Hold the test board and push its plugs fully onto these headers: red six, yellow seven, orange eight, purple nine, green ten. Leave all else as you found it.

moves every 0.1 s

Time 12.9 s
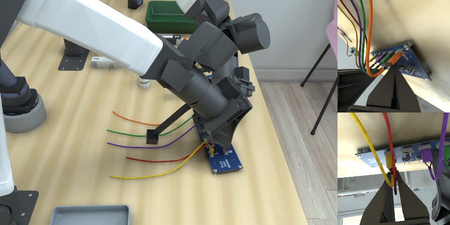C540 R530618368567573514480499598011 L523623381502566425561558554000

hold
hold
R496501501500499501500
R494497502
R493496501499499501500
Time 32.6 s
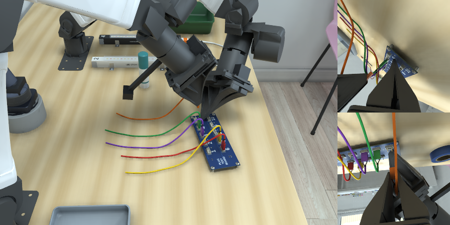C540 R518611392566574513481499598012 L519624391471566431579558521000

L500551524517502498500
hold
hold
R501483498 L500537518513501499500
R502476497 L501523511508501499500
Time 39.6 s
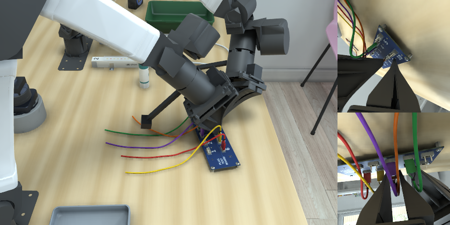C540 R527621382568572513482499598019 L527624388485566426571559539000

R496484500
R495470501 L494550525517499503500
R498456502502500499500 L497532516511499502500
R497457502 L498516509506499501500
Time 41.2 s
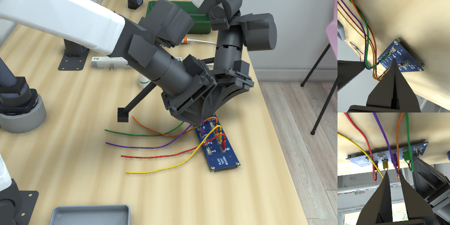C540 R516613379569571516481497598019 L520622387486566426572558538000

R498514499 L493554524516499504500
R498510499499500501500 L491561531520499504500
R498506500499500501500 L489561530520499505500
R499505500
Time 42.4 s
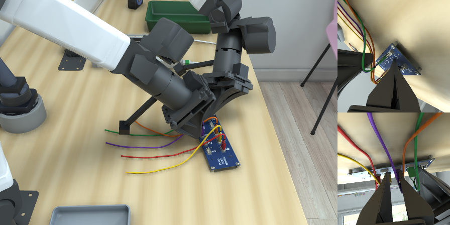C540 R516621378568571515480498598019 L520624388486567427571558539000

R506502508
R510500506
R510499504
R508499503
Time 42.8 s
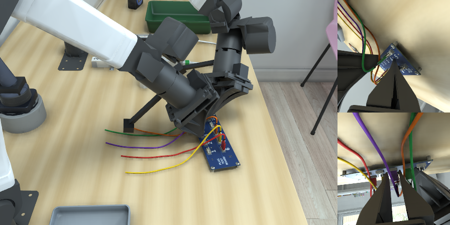C540 R519621380568572515480498598019 L520624388486567427571558539000

R506499501
hold
hold
R502500500500500501488
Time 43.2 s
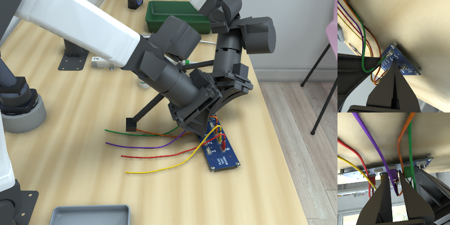C540 R520621380568572515481498598019 L520624388486567427571558539000

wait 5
R503498501500500499500 L486577543528499505500
R504493503501500498500 L482593557535499506500
R511480507504501494500 L475609571543500507500
R519465511507501489500 L469623583549501509500
R525448513510502484500 L470623584550501508500
R526435514511502483500 L470622583550501508500
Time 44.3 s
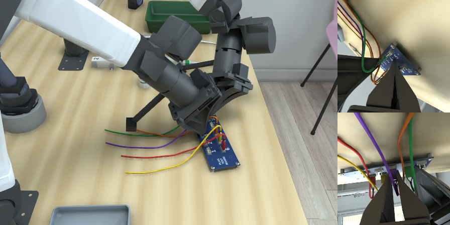C540 R520620380568571515481498598012 L520626389485568428571558540000

R514442507506501491500
R501456500501500499500 L472615581548501507500
R495479495498500503500 L478601569542500506500
R495497494497500503500 L484585555534499505500
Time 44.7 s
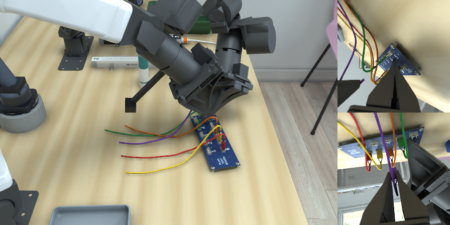C540 R520607381569571516480497598012 L520625389485567428571558540000

L488571542527499504500
L490559531521498504500
L491556529520498503500
hold
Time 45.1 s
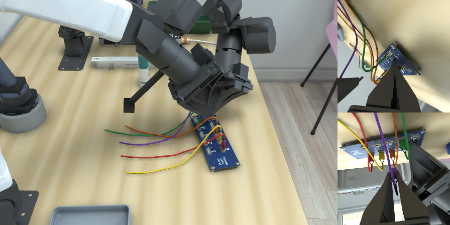C540 R519608380568572515480498598012 L520624388486566426571559539000

L492557530
hold
R500499499 L492554529520499502500
R500494500 L496541521515499502500
R501490500 L499526513510499501500
R505490502 L500513506505500500500
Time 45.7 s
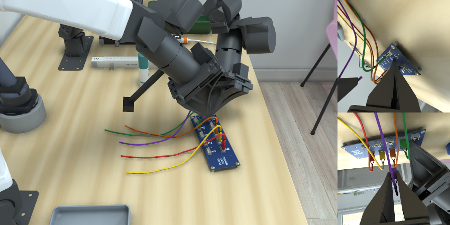C540 R519607380567572515480498598012 L520623388486566426571559538000

R509493504499500500500 L503500503501500499500
R514495508 L504489506501501499500
R517498510499501499500 L505479511501501499500
R517503511500501499500 L510475513500500499500
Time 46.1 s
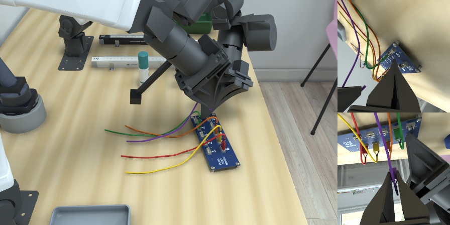C540 R523604383568572515480498598012 L520620390484566426571560538000

R514507510500501499500 L514477513500499500500
R508512508500500499500 L516481507
R503516505 L516490500499500498500
R500518503500501500500 L512504493
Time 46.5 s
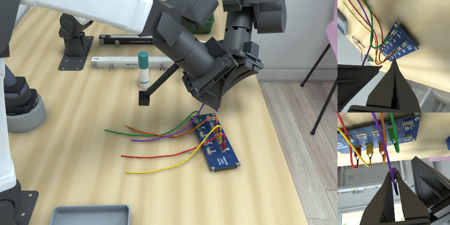C540 R526608386569571515480498598012 L526613393486566426572558539000

R498521502 L509516489500500500500
R497519501 L505527489501499501500
R497517500 L500532489501500502500
R498515501 L496529493
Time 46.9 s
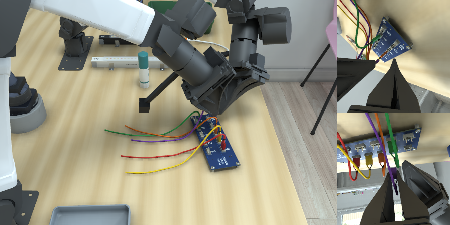C540 R526613386569571515481498598012 L528620389487566426571558539000

R498515502 L495526499503500502500
R498514502 L493540513511500504500
R498512501499500501500 L491557524519499505500
L490560526520499505500
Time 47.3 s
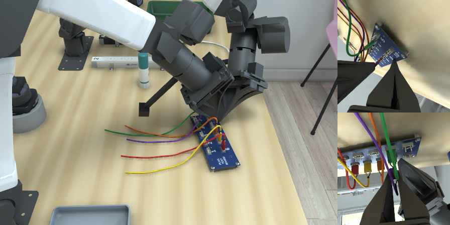C540 R526616387569571515481498598012 L528624389486567427571558539000

hold
hold
R499507502
R498508504499499501500
R499510504
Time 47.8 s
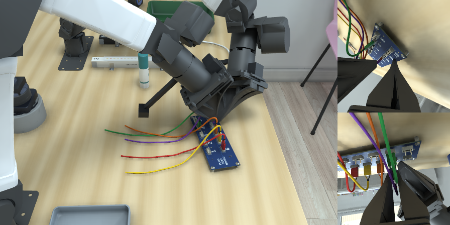C540 R525618388568572515480499598012 L528624389486567427571558540000

R500510502499499501500
R500508501
hold
hold
R481524493495498510500
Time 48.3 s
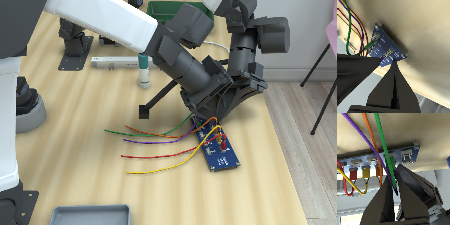C540 R525619388567572515480499598012 L528624389486567427571558540000

R464540485491496518500
R454552477488496523500
R445563469484497527500
R438571460480497531500
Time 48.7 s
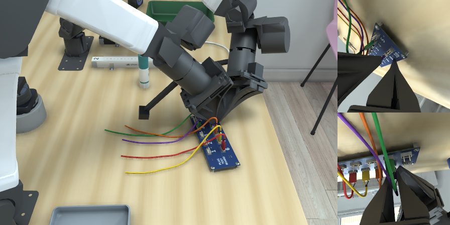C540 R524621388566574515480498598012 L528624389486567427571558540000

R432578451476497534500
R426581446474497536500
R427577446
R454551464485498522500 L490558526
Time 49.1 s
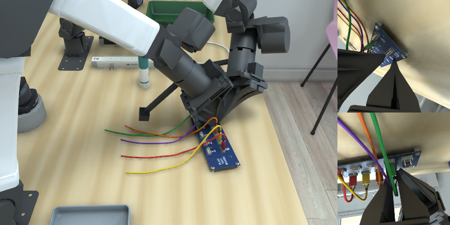C540 R525622388566574514480499598012 L528624389486567427571558540000

R483521485495500507500
R500496501502500497500
R509479510505501492500
R505488507504500496500
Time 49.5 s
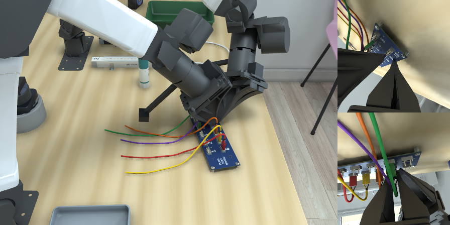C540 R525621388568571515481498598012 L528624389486567427571558540000

R499500501501500500500
R497503501500499501500
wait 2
R498503500500500501510
R498503500500500501508
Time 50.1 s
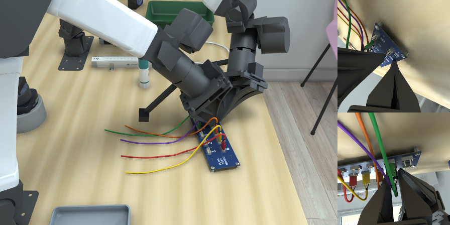C540 R525621388568572515481498598020 L528624389486567427571558540000

hold
hold
R497497500
R496486498
R496471498 L493549522516499504500
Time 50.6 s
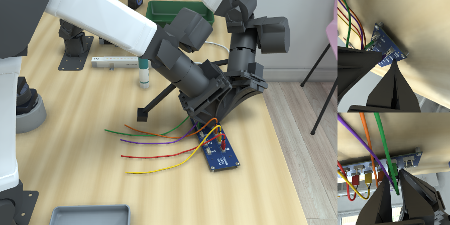C540 R524619387567573513481499598020 L528624389486567427571558540000

R497455502 L499533515511499502500
R497454503 L501518508506500501500
R493466503 L502505502501500500500
R486481501 L503493501499500499500
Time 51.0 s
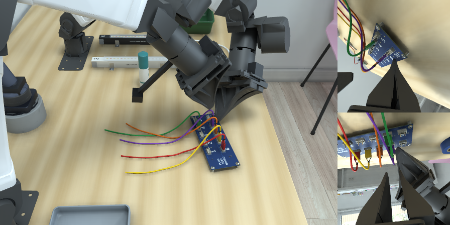C540 R522607387567573514481499598020 L528622389486566426571559539000

R480490500501501499500 L504479506499501498500
R480495499501501498500 L502470511
R483500500501500498500 L497467513499500498500
R489504501 L491472508
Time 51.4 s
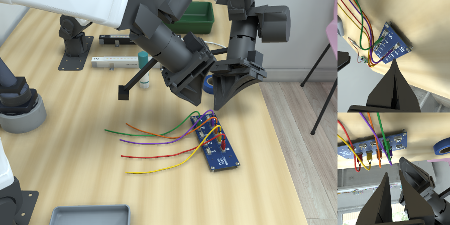C540 R515606388568572515480498598020 L527616393485566427571559539000

R493508501 L487483498498499496500
R496512501 L485501491
R497516501 L483521486500500499500
R499518501500500500500 L484530487501501501500
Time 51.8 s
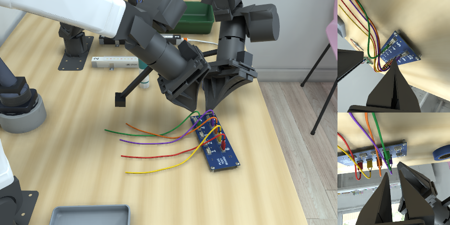C540 R514611388569571516480497598020 L521619389487566426572558539000

R499519500 L488527493502501503500
R499518500 L491534504507500503500
R498516498 L489551518516499504500
R498512498498500501500 L488557524519499505500
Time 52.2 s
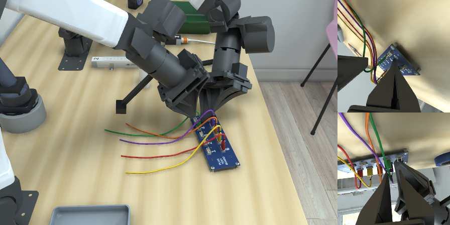C540 R514615388568571516480497598020 L520623388486567427572558539000

L487557525519499505500
R499505499499501501500
hold
hold
R499508501500500500500
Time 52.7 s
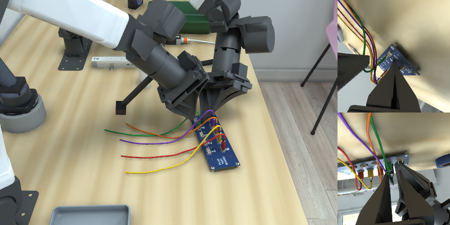C540 R514616388568572515481497598020 L520624388486567427572558540000

R499513502
R499517500
R500517498
R502511494
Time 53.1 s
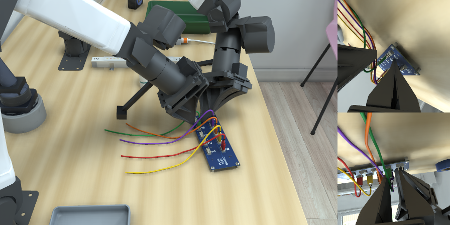C540 R514620388568571516481497598020 L520624388486567427571558540000

R505504491500499500500
R509501492
R511500497500500500500
R509499501500500500500
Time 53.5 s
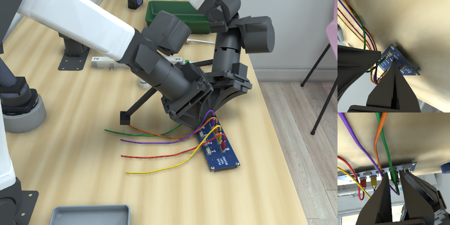C540 R516621386568572516480497598020 L520624388486567427571558540000

R508499502500500500500
hold
hold
hold
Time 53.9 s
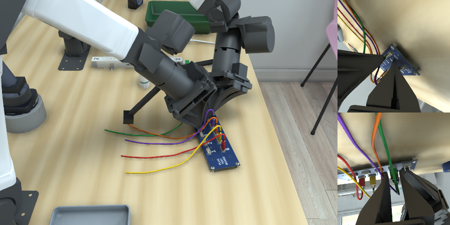C540 R518620386568571516480497598020 L520624388486567427571558540000

R502501501499500501488
hold
R502500500500500500500
hold
R502501501
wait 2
R510483507504501494500 L482573539527499505500
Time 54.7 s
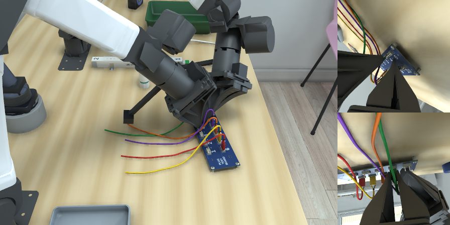C540 R518620386568572515480498598012 L520624388486567427571558540000

R518466513508501489500 L478588550534499506500
R523449516511502485500 L477590553536500506500
R524437519512502483500 L478590553
R515443511507501491500
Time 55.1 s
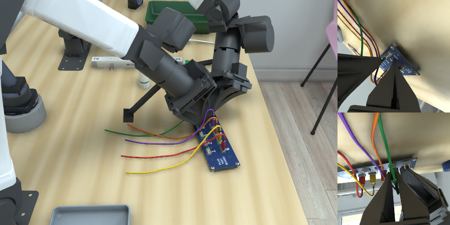C540 R518618386568571515480498598012 L519624389487568428572557540000

R504454503501500499500 L478586551534499507500
R500470501500500501500 L482570539527499506500
R498486498 L486554528520499504500
L487552526519499504500
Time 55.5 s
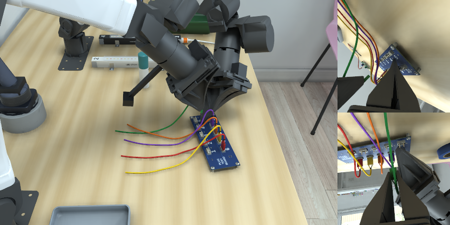C540 R518609387567572515480498598012 L519624388487567427572557540000

L487552526
R499497499500500500500
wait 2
R500491499 L490537517514499503500
R500486499500500499500 L493523509508500502500
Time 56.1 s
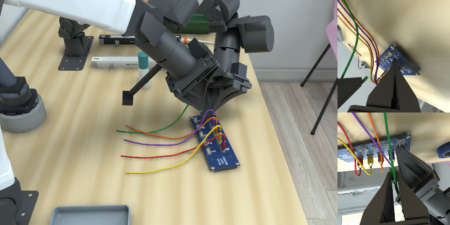C540 R518609386567573515480498598012 L520623388487567427572557540000

R503486501 L495511503503500502500
R508489503500500499500 L498500500500501501500
R512491508 L500490506500501500500
R517495511 L502480514500501500500
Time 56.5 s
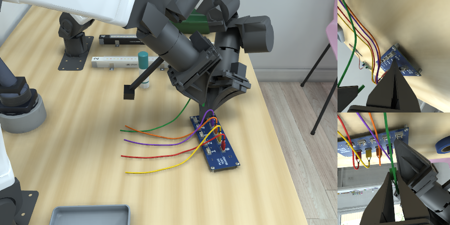C540 R520605388568572515480498598012 L519622389485566427571559539000

R517502510501500499500 L509472522
R514507508 L517467527498499500500
R507513505 L520473519496495503500
R504517504 L519485506495491508500
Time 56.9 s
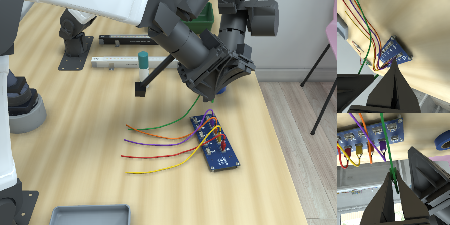C540 R524607391568572515480498598012 L523614398485566426568561540000

R502519504500500500500 L516502494496489512500
R500521503 L513515487496489514500
R499520501 L505528482497492512500
R497517500 L498534481499496508500
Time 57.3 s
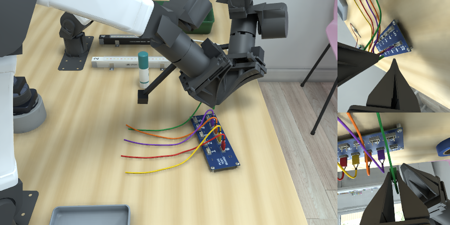C540 R525612392569571516480497598012 L528617394486560421553572545000

R497515501 L494529486500499505500
R497515502 L493524494502501504500
R497514501 L494540509510500503500
R497511500 L494560521519500503500
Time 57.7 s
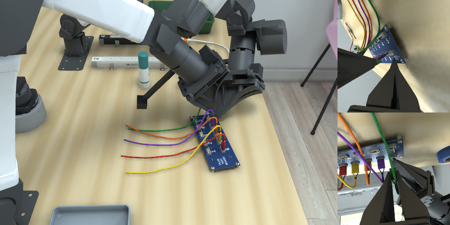C540 R524616393568571516480497598012 L527623391485559421550573546000

R498508500498501501500 L493564523520500503500
R498507500
R499506500499500501500
hold
R499504501 L493562523519499502500
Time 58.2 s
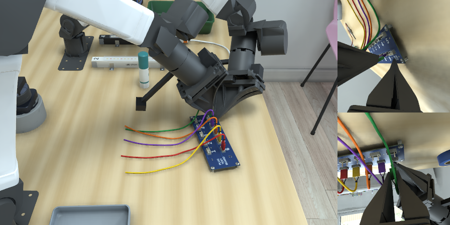C540 R524617393568572515480498598012 L527624391485560422550573547000

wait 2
R499505503500499500500
R498506506
R498509505499499501500
R497512502498499502500
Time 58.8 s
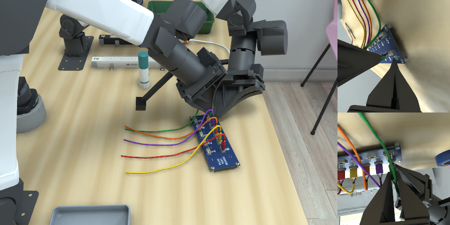C540 R523618394568572516480498598012 L527624391485560422550573547000

R499510501
hold
hold
R483526485492499510500
R468544471485498518500
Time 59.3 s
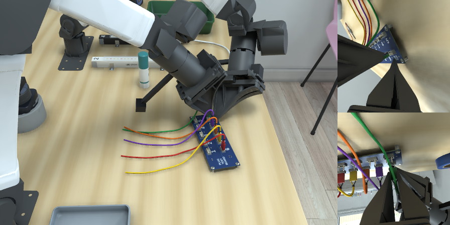C540 R523619393568572515480498598012 L527624391485560422550573547000

R457554464482498523500
R449564458479498527500
R442570454477497530500
R435575450475497533500
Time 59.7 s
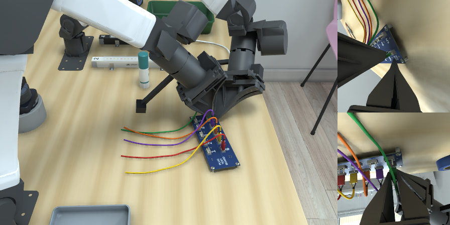C540 R523621393566574515479499598012 L527624391485560422550573547000

R429579446473497536500
R430577446474497535500
R458549468484498521500
R488519493494500507500
R506492506502501497500
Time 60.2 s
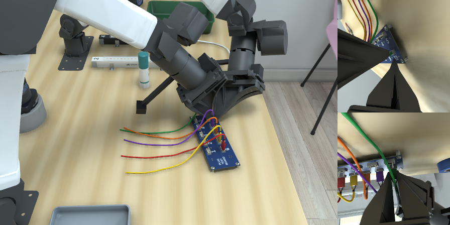C540 R523621394567573515480499598012 L527624391485560422550573547000

R516473514507501491500
R511483511505500494500
R503496507502499499500
R502499505501499500500
R502499505
hold
hold
R502499505501499500510
R502499505501499500508
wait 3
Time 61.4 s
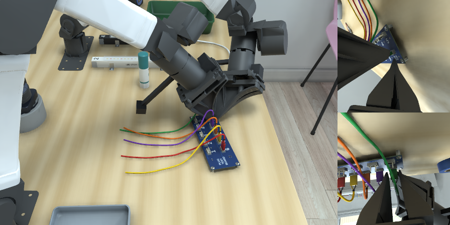C540 R523621394567573514480499598021 L527624391485560422550573547000

hold
R501493504
R500483503
R497472501 L495552519516500501500
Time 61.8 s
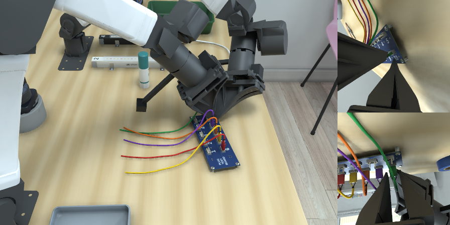C540 R523618394567573514480499598019 L527624391485560422550573547000

R493460500 L498535512511499500500
R491454499502500499500 L499519506506500500500
R490455497 L500505500502500500500
R487464493 L501492501500501499500
